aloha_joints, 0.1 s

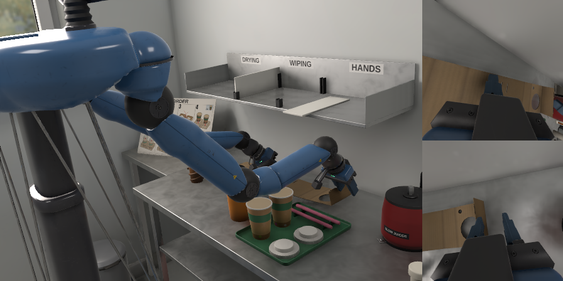R joints 5 34 67 6 -67 -7, 753 -252 68, 55 4 -83, 4 -100 -3, 43. L joints -2 46 31 38 -44 -5, 789 91 20, 56 -45 -70, 4 -83 56, 0. Torso joints 629. Base. Camera -349 -1077 724, 54 78 -31, 80 -59 -10
[-0.043, 0.795, 0.542, 0.657, -0.762, -0.079, 0.00, 0.084, 0.592, 1.162, 0.097, -1.173, -0.122, 0.46, 0.629, 0.000, 0.000, 0.000]

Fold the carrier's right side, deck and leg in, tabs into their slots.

[-0.043, 0.802, 0.521, 0.660, -0.755, -0.086, 0.01, 0.102, 0.530, 1.293, 0.199, -1.142, -0.112, 0.46, 0.629, 0.000, 0.000, -0.001]
